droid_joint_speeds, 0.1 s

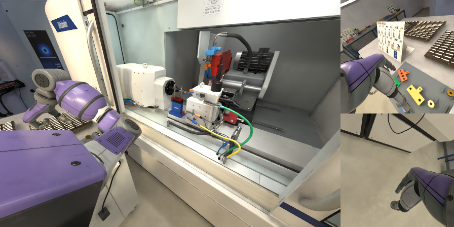R joints -26 11 12 86 -5 -51 33, 60 -372 640, -48 4 -88, 68 -62 -40, 13, tips 14 27 125, 15 67 125, 6 43 74, -10 40 66. L joints 65 30 69 102 -77 -98 37, 82 674 1161, 13 15 -98, 91 -40 6, 68, tips 15 10 123, 15 -103 125, 7 -44 74, -10 -40 66. Torso joints 538. Base. Head 37 31. Camera 77 54 1456, 68 52 -52, 60 -80 0

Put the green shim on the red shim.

[0.00, 0.00, 0.00, 0.00, 0.01, 0.00, 0.00, 0.87, 0.000, 0.000, 0.000, 0.000, 0.000, 0.000, 0.000, 0.000, 0.000, 0.000, 0.000, 0.000, -0.29, -0.01, 0.52, 0.09, -0.13, 0.10, 0.17, 0.29, 0.000, 0.000, 0.000, 0.000, 0.000, 0.000, 0.000, 0.000, 0.000, 0.000, 0.000, 0.000, -0.001, 0.000, 0.000, 0.00, 0.00, 0.00]
